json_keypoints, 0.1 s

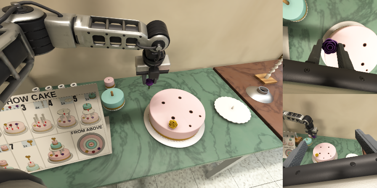R 258 -308 556, 76 63 -16, 65 -73 22, 110. L 513 119 227, 25 12 -96, 41 -91 0, 33. Base. Head 18 46. Camera 116 25 573, 66 21 -72, 31 -95 0
{"right": {"points": [167.3, -383.4, 575.0, 216.3, -260.6, 541.4, 300.7, -355.2, 570.0]}, "left": {"points": [482.7, 105.2, 341.7, 524.0, 95.5, 226.4, 502.3, 143.3, 226.6]}, "base": [0.0, 0.0, 0.000], "head": [0.315, 0.806]}

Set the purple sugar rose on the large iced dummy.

{"right": {"points": [167.1, -383.6, 575.7, 216.0, -260.7, 542.2, 300.5, -355.3, 570.7]}, "left": {"points": [482.4, 58.6, 335.1, 520.8, 44.8, 219.9, 509.0, 88.8, 219.8]}, "head": [0.313, 0.805]}
